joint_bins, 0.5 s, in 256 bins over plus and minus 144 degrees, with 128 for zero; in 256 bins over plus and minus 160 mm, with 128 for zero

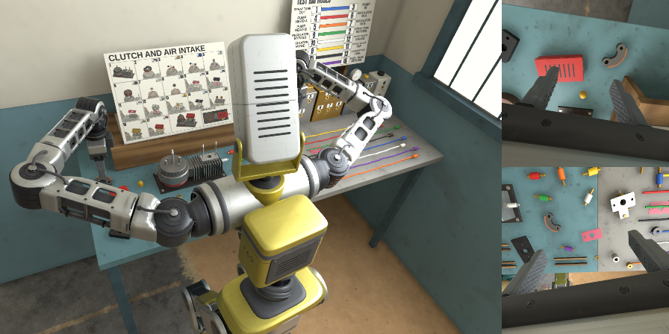R joints 107 69 -80 115 -77 107 -139, 376 -301 997, 9 1 -100, 12 -99 0, 110. L joints 108 56 -105 94 -82 90 -62, 468 306 900, 0 3 -100, 99 -16 0, 70. Torso joints 305. Base. Camera -421 362 1696, 60 -42 -68, -49 -87 10

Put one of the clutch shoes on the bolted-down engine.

128 128 128 128 128 128 128 255 121 122 126 116 128 121 160 162 128 128 128 128
